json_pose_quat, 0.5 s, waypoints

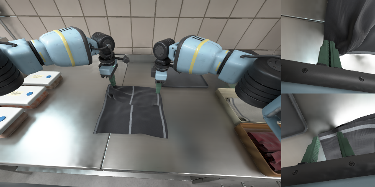R 618 -69 24, -4 1 -100, -100 5 4, 40. L 627 174 42, 0 -1 -100, -100 7 0, 2. Base. Head 3 46. Camera 205 4 402, 70 4 -72, 5 -100 0
{"right": {"position": [0.618, -0.069, 0.024], "rotation": [0.009, 0.687, -0.726, -0.018], "gripper": 0.040}, "left": {"position": [0.627, 0.174, 0.042], "rotation": [0.003, 0.682, -0.731, 0.002], "gripper": 0.002}, "base": [0.000, 0.000, 0.000], "head": [0.050, 0.798]}

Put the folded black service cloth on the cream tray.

{"right": {"position": [0.618, -0.069, 0.012]}, "left": {"rotation": [0.003, 0.683, -0.730, 0.001], "gripper": 0.000}}
